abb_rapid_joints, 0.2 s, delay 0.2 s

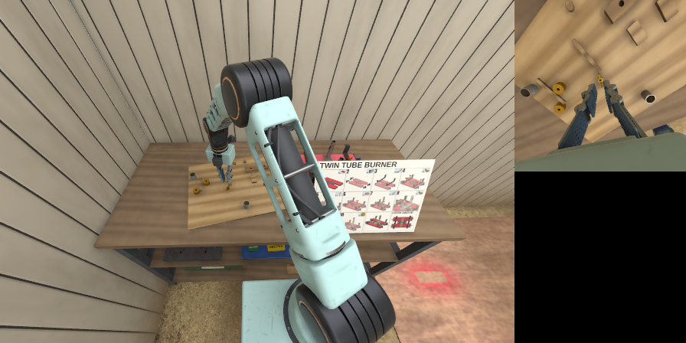R joints -26 47 2 87 -2 45 43, 530 254 86, 0 0 -100, -25 -97 0, 18. Torso joints 443. Base. Head -2 48. Camera -2 132 727, 66 -2 -75, -3 -100 0
MoveAbsJ [-25.8,47.2,1.7,87.4,-1.9,45.4,42.9], vmax, fine, tool0;
g_MoveTo 17.5;
Set_torso [443.1];
Set_base [0.0,0.0,0.0];
Set_head [-1.9,48.4];

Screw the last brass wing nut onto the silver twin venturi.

MoveAbsJ [-25.7,49.5,1.6,87.2,-1.8,43.2,42.9], vmax, fine, tool0;
Set_base [0.0,-0.1,0.0];
